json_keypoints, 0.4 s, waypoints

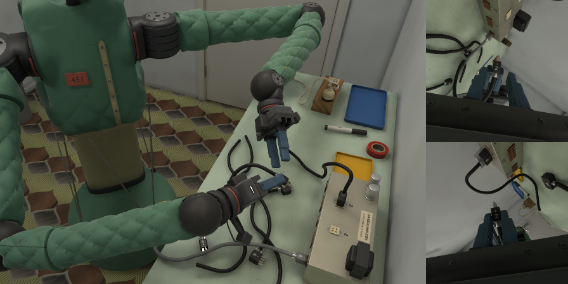R 722 342 150, -20 97 -12, -45 -20 -87, 15. L 676 375 167, 88 -25 -40, 45 20 87, 34. Camera 1188 -6 771, -69 28 -66, 37 93 1
{"right": {"points": [746.0, 225.3, 164.1, 730.0, 345.5, 164.8, 714.1, 338.4, 134.4]}, "left": {"points": [570.7, 405.3, 215.2, 688.5, 380.6, 190.3, 664.1, 370.1, 143.5]}}

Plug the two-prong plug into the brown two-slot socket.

{"right": {"points": [746.1, 225.5, 163.9, 726.6, 344.2, 158.2, 717.5, 340.1, 140.9]}, "left": {"points": [601.8, 396.1, 200.0, 719.8, 372.3, 174.8, 695.3, 361.5, 128.1]}}
